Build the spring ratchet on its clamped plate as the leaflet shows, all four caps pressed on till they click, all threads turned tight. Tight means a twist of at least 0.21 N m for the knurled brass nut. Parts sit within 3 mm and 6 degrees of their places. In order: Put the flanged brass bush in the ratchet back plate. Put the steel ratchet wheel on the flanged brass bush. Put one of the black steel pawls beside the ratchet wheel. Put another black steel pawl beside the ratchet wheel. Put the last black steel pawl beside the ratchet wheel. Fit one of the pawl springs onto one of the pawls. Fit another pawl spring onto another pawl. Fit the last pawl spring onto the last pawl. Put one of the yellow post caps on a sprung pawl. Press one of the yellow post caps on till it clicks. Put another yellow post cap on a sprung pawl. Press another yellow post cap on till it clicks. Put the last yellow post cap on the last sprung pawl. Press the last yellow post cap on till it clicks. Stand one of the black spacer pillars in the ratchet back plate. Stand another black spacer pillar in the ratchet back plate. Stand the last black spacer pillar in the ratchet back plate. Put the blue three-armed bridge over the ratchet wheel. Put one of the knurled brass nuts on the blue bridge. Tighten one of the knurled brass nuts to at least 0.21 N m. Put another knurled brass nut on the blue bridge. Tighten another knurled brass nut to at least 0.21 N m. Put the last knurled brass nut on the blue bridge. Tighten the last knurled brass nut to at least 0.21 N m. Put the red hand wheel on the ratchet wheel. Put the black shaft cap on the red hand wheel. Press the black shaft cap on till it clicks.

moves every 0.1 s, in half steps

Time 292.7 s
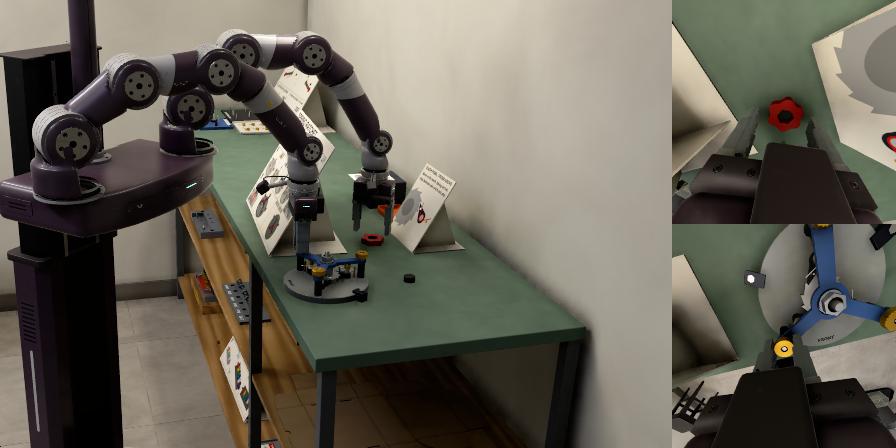C520 R487675686500600500520500402026e441572660 L528685742500600500595500470069e486572729

R498498501502502499510 L502528495500502500500
R498498501502500499508 L500530496
R496494497 L499522498
R492470493500502500500
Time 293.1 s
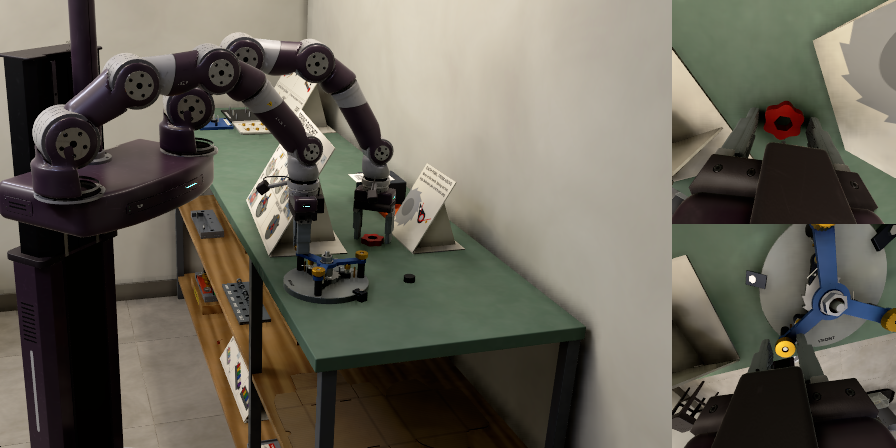C520 R487675686500600500521500402036e441572660 L529691741500600500595500469069e488577729

R485450481500506500500 L496502497500500500476
R465456446500516500500
R442478413500524500500 L495492496
R430490394498530501500 L492470484501502497500
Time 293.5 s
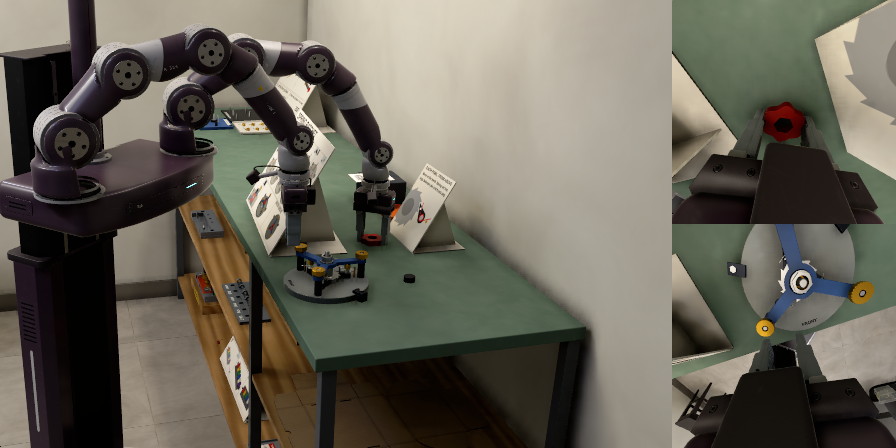C520 R482667679500600501513501401034e436560654 L529691741499600500595500469052e488577729

R428492391498530501500 L483448464501506497500
R426492390498530501500 L469442428500512500500
R426492390498530501500 L455448399500516500490
R428494391499530503500 L449452382498518501500
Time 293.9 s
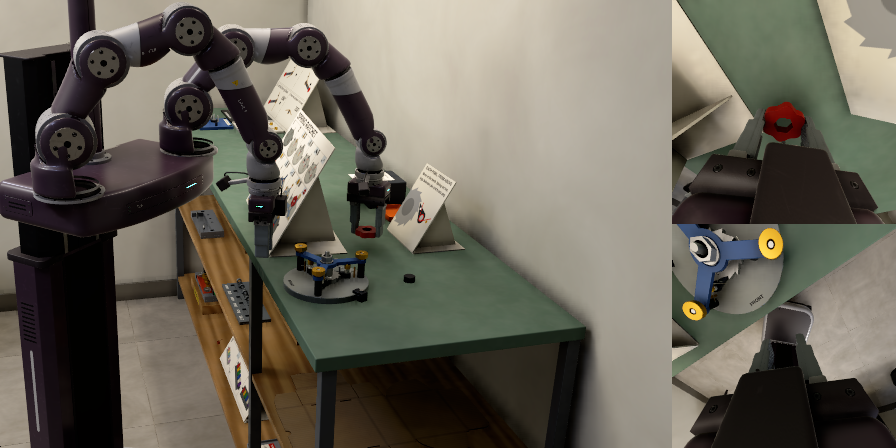C520 R468666657501600501492501400034e430550642 L525682731501600500593500464052e484566721

R428494391499530503500 L447452379498520501500
R428494391498530501500 L449452378499520503500
R428492394498530501500 L447452379499520503500
R428492395498530501500 L447452379498520501500
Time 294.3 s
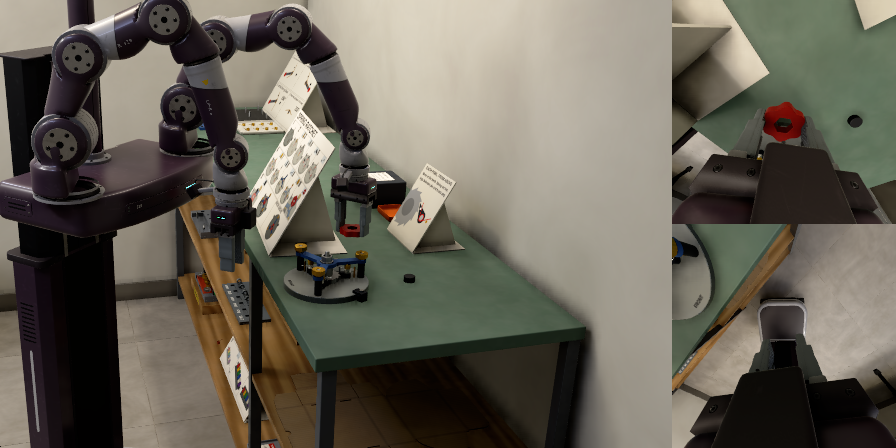C520 R453665632500600501469501405034e424544629 L514671703500600501586500450052e476554705

R432494398498530501500 L445452380498520501500
R443496415498524501500e485484447 L446454377498520501500e470478464
R455496436498518501500 L450464384496518502500
R475498466 L465498417498514501500
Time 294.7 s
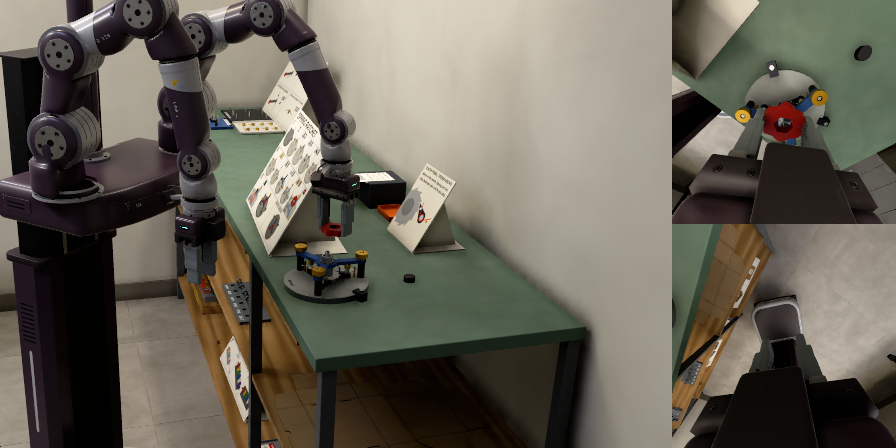C520 R441664615501600501453501412034e419541618 L503663679501600501579500438052e466547693

R491500487498504501500 L478534455
L491540482
L497526495
L498510501
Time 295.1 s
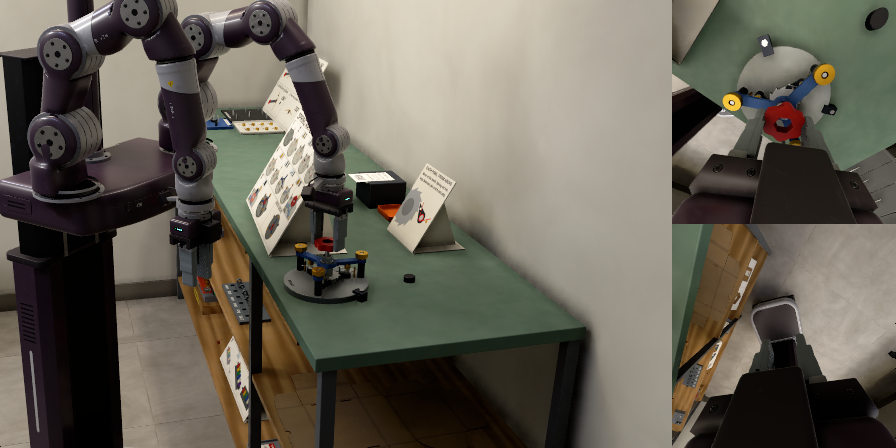C520 R441664613500600501451501413034e419541617 L501669673500600500577500436052e468551688

hold
hold
hold
hold
hold
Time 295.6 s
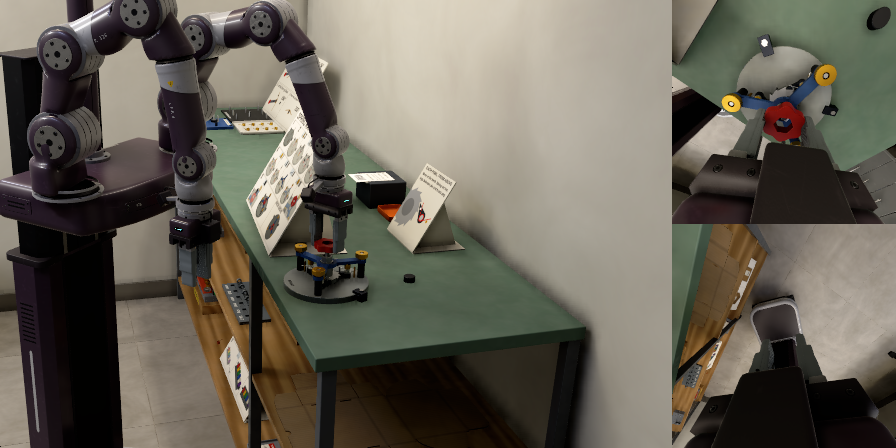C520 R440664613500600501451501413034e419541617 L501669673500600500577500436052e468552688

hold
L498498501
R498498501 L499498503
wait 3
L496502497498502501500
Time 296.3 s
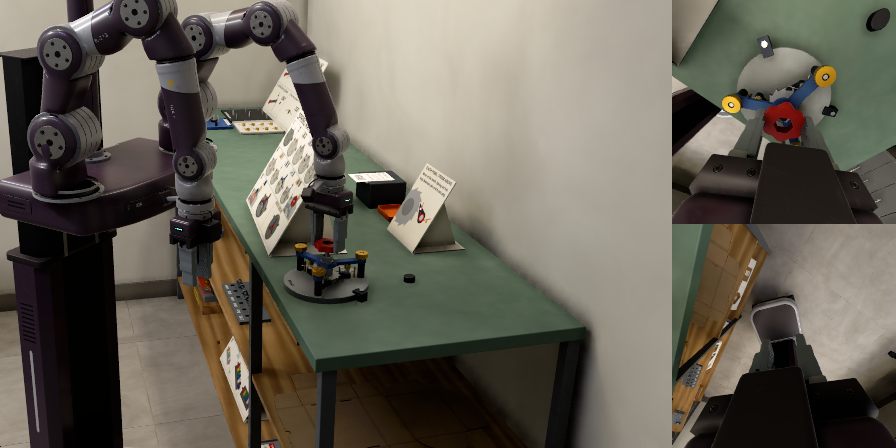C520 R440664613500600501451501413034e419541617 L501669673500600500577500436052e468552688

L496506497
L496512497
L497516499
L498516501
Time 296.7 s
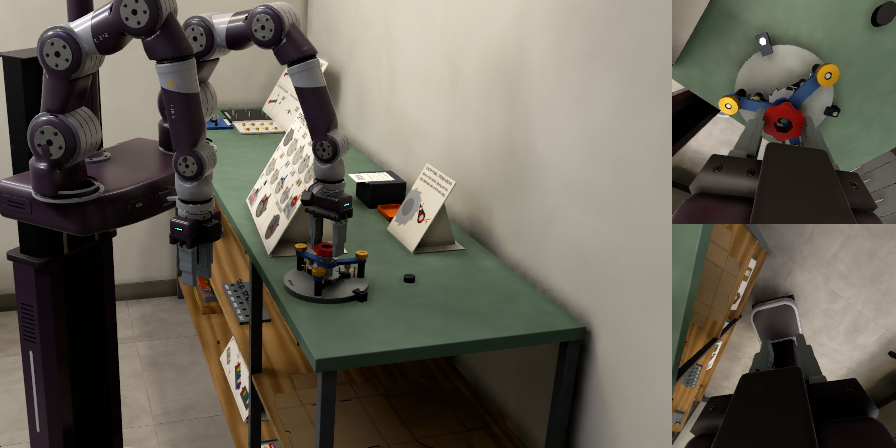C520 R440664613500600501451501413034e419541617 L501672673500600499576500435052e469554687

L500512500
L500510500
L498510501
L498510501
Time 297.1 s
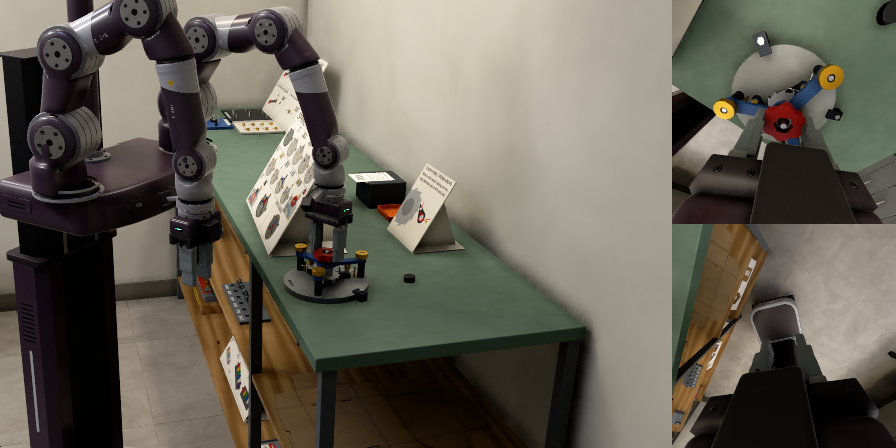C520 R440664613500600501451501413034e419541617 L501675673500600499576500435052e471556687

L498510501
L498508501
L498502501
hold
hold
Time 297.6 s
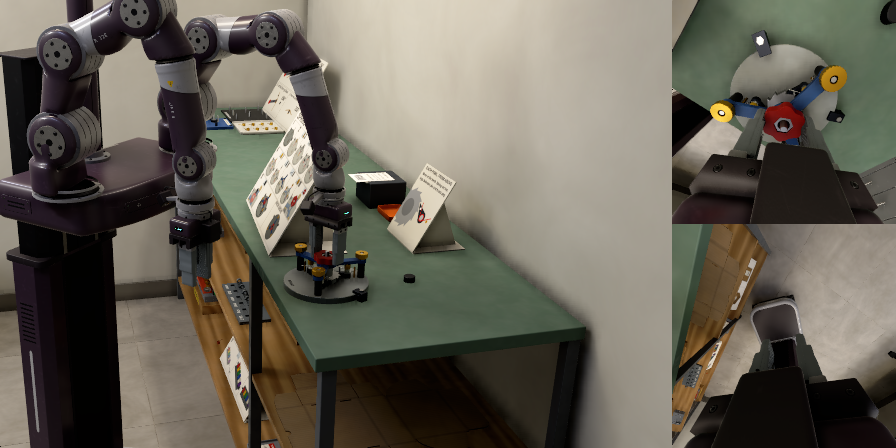C520 R440664613500600501451501413034e419541617 L501676673500600500576500435052e471557687

L498500501500500500510
L498500501500500500507
hold
hold
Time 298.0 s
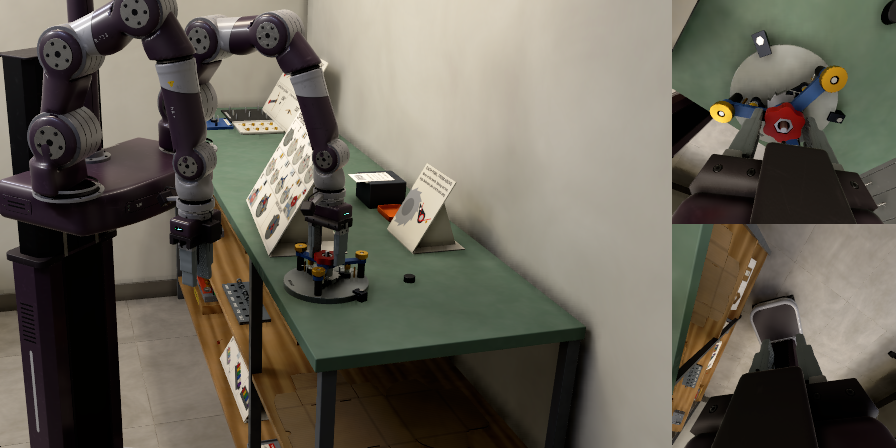C520 R441664613500600501451501413034e419541617 L501677673499600500576500435059e471557686

L498480501
L498446501
L518422504500508500483
L550412512500520500500
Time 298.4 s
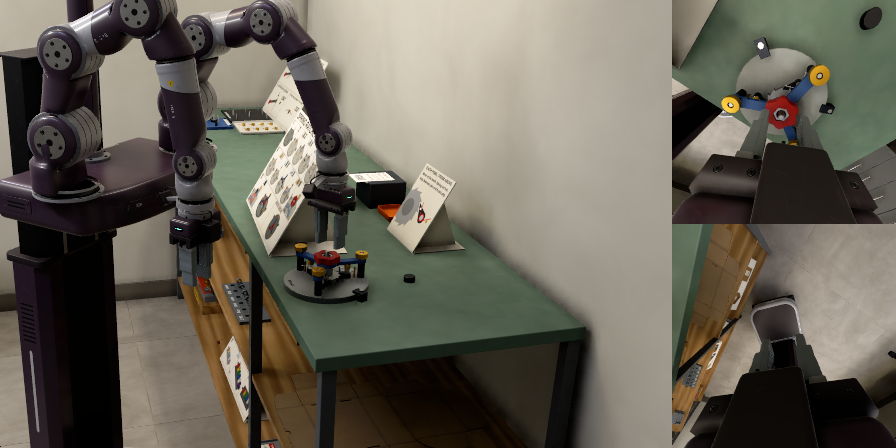C520 R440664613500600501451501413034e419541617 L503665673500600499574500432042e468551689

L584436521500534500500
L612478527502542499500
L621520528502546499500
L620548529502546499500
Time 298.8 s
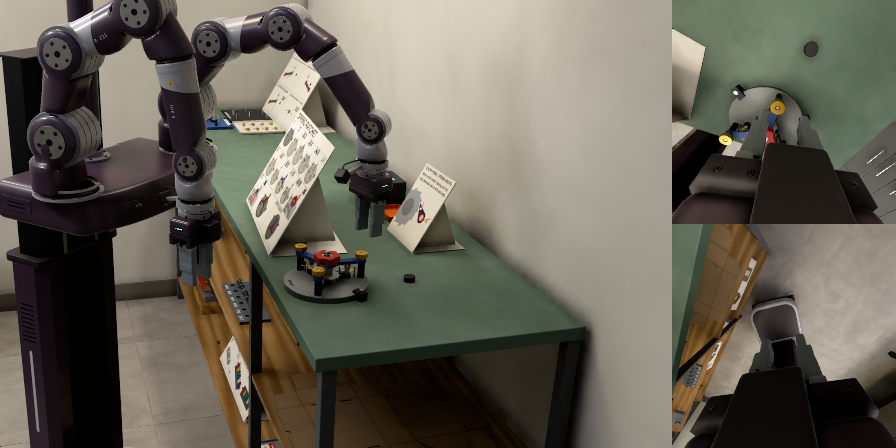C520 R440664613500600501451501413034e419541617 L523662678500600499554500416042e476554692

L610568528502544499500
L600578526501542497500
L581576520501534497500
L557568513500522496500
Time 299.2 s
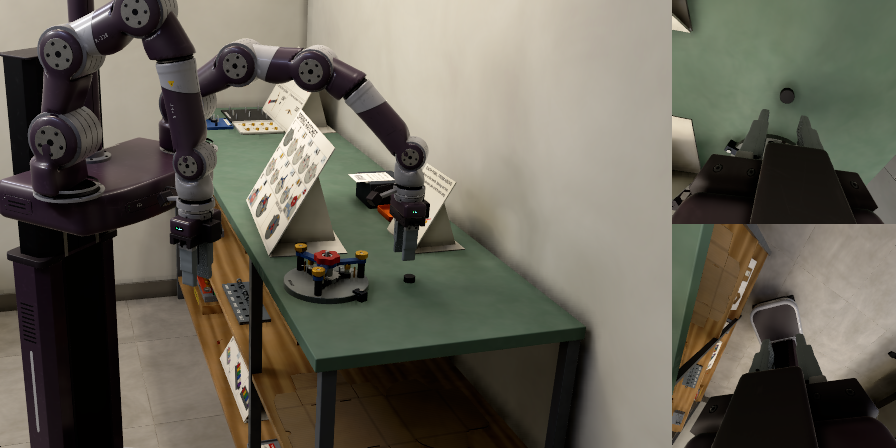C520 R441664613500600501451501413034e419540617 L545678683498600500526500403042e491575694

L532554508500512496500
L511534503
L502516499
hold
